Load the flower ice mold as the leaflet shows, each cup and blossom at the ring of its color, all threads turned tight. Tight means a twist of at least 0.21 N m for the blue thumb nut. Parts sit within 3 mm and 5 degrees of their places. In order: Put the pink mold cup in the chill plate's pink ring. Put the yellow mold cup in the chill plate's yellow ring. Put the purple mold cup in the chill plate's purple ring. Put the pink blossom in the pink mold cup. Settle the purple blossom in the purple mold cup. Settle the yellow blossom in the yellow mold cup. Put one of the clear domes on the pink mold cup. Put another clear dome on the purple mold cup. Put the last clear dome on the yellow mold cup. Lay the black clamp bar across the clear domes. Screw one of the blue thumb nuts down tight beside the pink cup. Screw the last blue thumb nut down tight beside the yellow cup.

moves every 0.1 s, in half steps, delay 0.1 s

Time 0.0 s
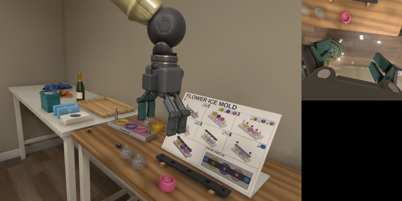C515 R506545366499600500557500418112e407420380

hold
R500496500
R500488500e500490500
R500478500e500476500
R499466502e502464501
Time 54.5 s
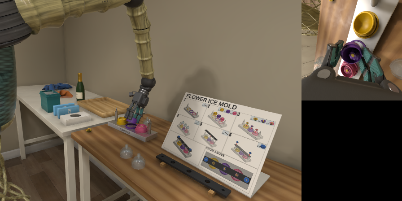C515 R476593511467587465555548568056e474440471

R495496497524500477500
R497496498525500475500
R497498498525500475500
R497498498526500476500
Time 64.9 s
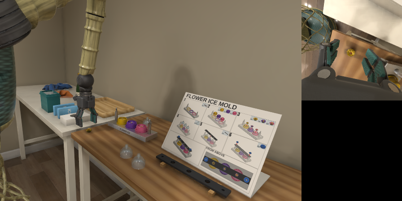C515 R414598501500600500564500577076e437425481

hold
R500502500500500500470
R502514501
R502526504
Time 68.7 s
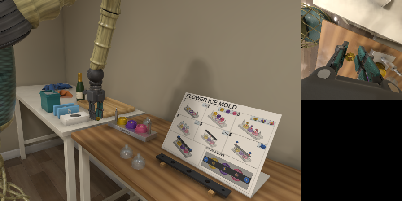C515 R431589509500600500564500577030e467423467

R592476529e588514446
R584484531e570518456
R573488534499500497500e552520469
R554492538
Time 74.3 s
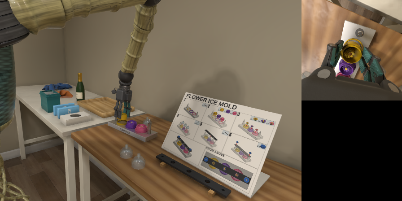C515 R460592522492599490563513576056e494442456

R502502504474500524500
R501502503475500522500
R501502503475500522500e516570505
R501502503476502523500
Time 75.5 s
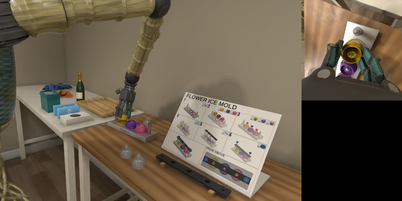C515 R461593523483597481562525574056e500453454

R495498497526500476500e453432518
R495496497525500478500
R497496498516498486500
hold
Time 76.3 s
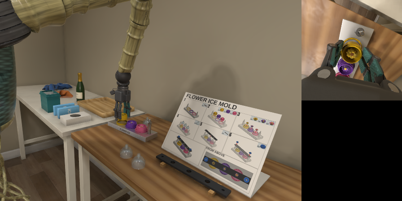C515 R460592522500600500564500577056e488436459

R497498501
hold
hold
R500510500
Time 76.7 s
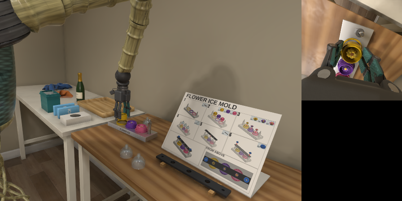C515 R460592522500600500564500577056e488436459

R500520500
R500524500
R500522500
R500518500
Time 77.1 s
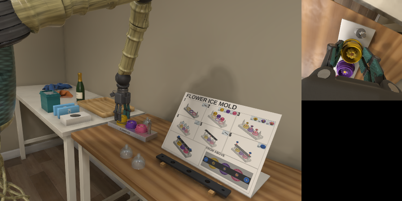C515 R460597522500600500564500577056e487439461

R500514500501500498500
R498508499
R498504499
hold
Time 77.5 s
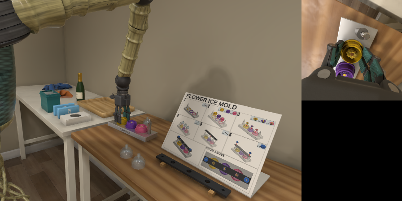C515 R460599522501600500564499577056e486440462

hold
R500500500
hold
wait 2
R500500500500500500520
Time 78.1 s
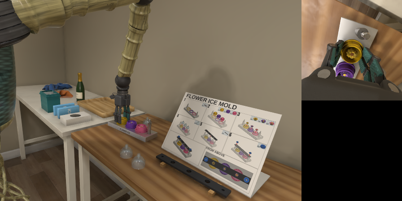C515 R460599522501600500564499577056e486440462

hold
hold
hold
hold
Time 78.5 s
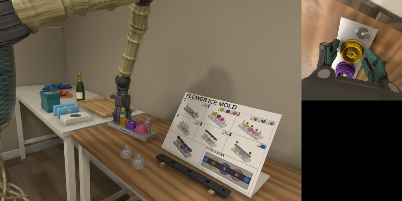C515 R460599522501600500564499577076e486440462

hold
Re489494507
Re467482519
R497498501e447472528
Re440472531
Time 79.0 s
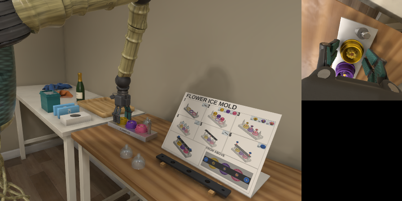C515 R460599522500600500564499577076e480437465

Re442476530
Re445480527
Re449484525
Re451486522
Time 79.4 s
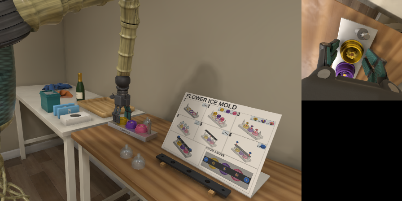C515 R460599522500600500564499577076e468432471

Re454490521
Re455490519
Re464492516
hold
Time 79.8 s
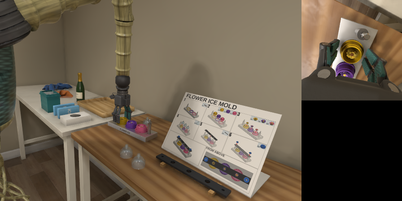C515 R460599522500600500564499577076e461431474

R500500500
hold
hold
R497486501
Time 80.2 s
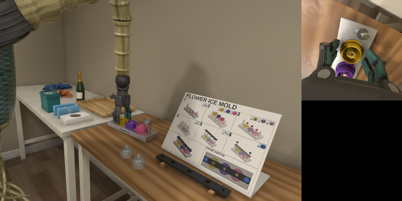C515 R460599522500600500564500577076e459430475

R498472499
R502462489
R504460474
R511464452
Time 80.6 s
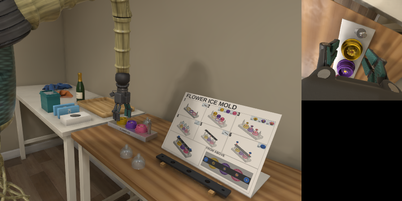C515 R460593520501600500564499577076e459424472

R516472430
R519484408
R522494396
R524502393
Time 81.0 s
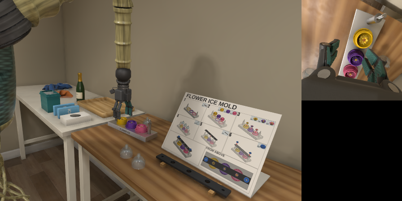C515 R463588507501600501564499577076e461417466

R524506393
R522508393
R520506392
R519506390
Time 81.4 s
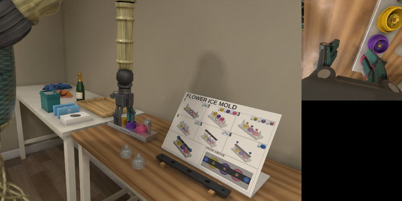C515 R469589481500600501564499577076e464412461

R518506391
R519508401
R519512408
R519512420
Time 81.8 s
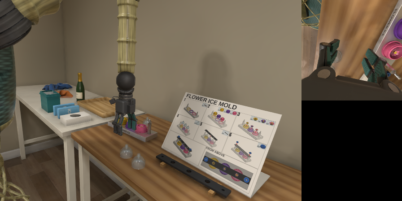C515 R473590459500600501564499577076e468413459

R516512432
R512510446
R508510460
R505510477
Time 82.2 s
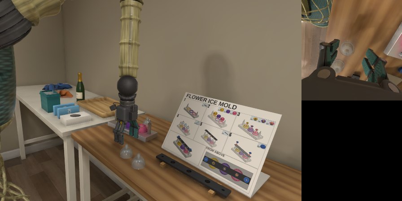C515 R476593446500600501564499577076e470416459

R501510491
R500506500
hold
R500500500
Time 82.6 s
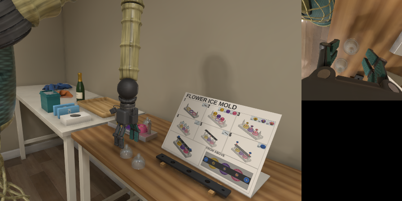C515 R477595443500600500564500577076e471418461

hold
hold
hold
R496512500
R496528500
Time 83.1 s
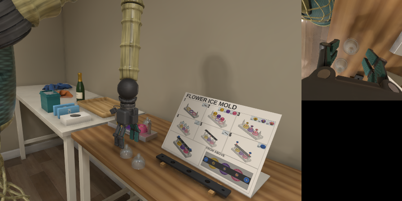C515 R477595443500600500564500577076e471419462

R496540500
R498542499
R498536499
R498528499
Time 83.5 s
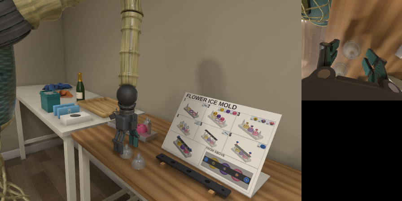C515 R476602443500600500564500577076e471427466

R500518500
R500512500
hold
hold
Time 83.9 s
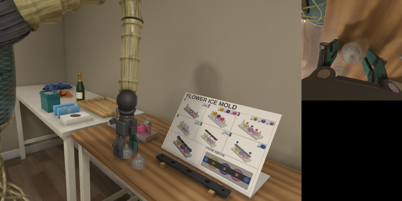C515 R476607443500600500564500577076e471432469

hold
R498500499498500499475
hold
R499500502500500500500
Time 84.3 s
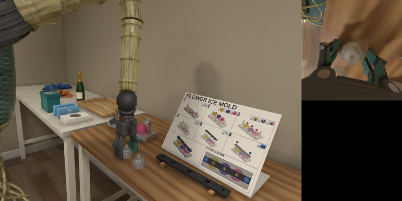C515 R476607443501600500564500577070e470432470

hold
hold
hold
R500492500500500500493
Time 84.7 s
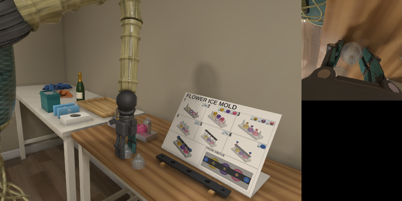C515 R476607443500600500564500577057e471432470

R500480500
R500466504
R502458513500500500504
R504456531
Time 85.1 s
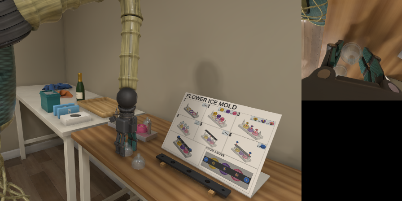C515 R476603443500600500564500577057e470428468

R508456552
R512458571
R515462585
R516466595
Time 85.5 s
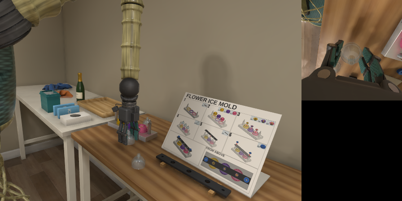C515 R478594453501600500564500577057e471416459

R517470598
R516472595
R513470593
R513470588
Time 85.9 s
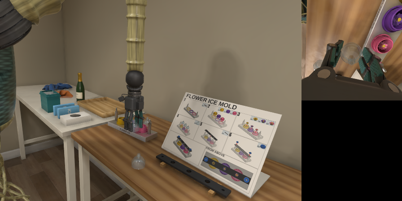C515 R482587476500600499564500577057e476411451

R517478579
R523490566
R527500552
R524506541
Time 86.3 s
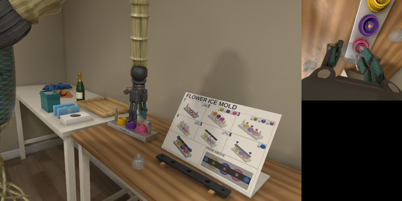C515 R486583491500600499564500577057e479413450

R518510528
R509512515
R503510507
R500508500
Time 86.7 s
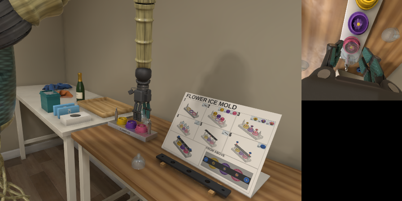C515 R490585497500600500564500577057e483417451

R498504499
hold
hold
R499512497
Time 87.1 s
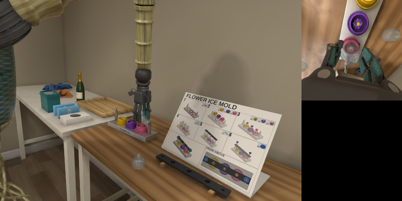C515 R490586497500600500564500577057e482418451

R499524497
R499530497
R500526500
R498522499
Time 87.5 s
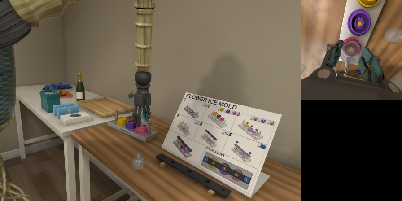C515 R490591497500600500564500577057e483422454

R498516499
R498510499
R500506500
R500504500
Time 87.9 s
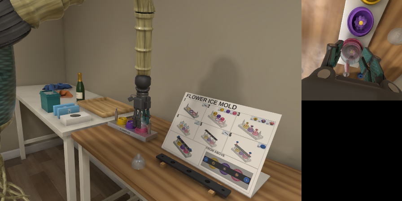C515 R490594497500600500564500577057e483424456

hold
hold
R500500500
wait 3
R500500500500500500519
hold
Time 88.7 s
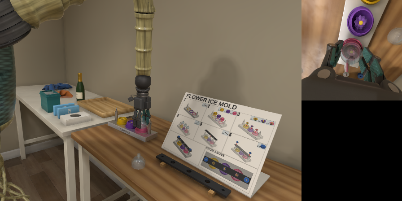C515 R490594497500600500564500577057e483424455

hold
hold
R497494501
R497482501
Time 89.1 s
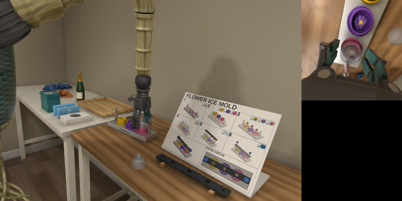C515 R490594497500600500564500577076e483424455

R498468499
R499452494
R501442484
R501442465
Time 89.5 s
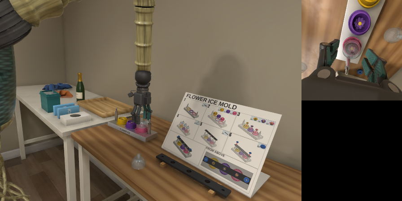C515 R490587496501600500564500577076e482419452

R499452441
R497464418
R495478402
R496496394
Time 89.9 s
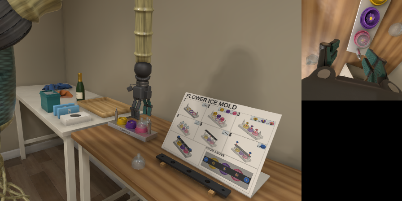C515 R489577479500600500564499577076e481405440

R496512394
R496526394
R499532396
R502534398
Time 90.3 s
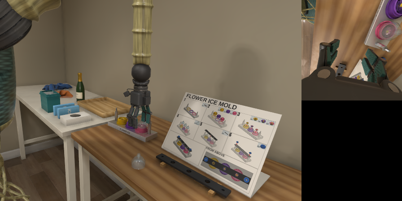C515 R489581456500600501564499577076e481405440

R506534400
R508534404
R506530414
R504526425
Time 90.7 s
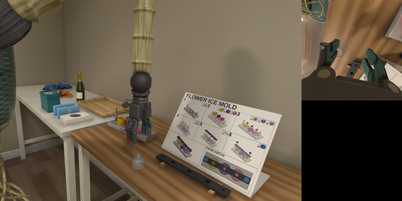C515 R490588435500600500564500577076e484411443

R505520439
R504518453
R503516469
R501516484
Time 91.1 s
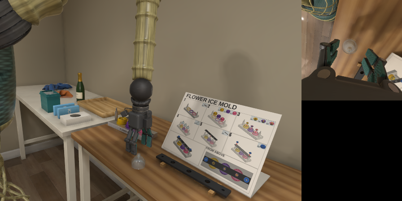C515 R491593425500600500564500577076e487417446

R500512496
hold
hold
hold
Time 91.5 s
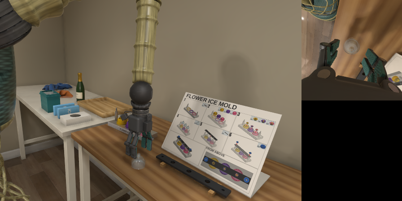C515 R491594424500600500564500577076e487419447

R497514501
R494528501
R496540502
R497544501
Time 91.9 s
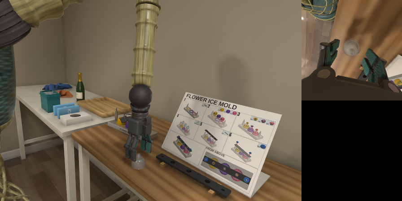C515 R490599425500600500564500577076e487425452

R498538499500498500500
R498528499
R499518502
R497512501
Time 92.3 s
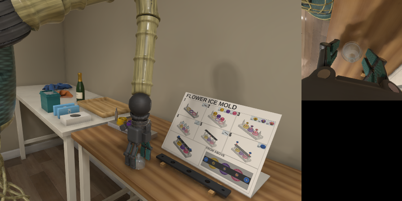C515 R490606424500600500564500577076e488433457

hold
hold
hold
R500500500500500500475
hold
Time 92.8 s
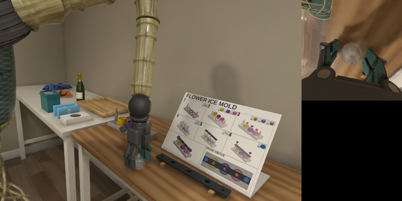C515 R490607424500600500564500577076e488433457

hold
hold
hold
hold
R500492500500500500493
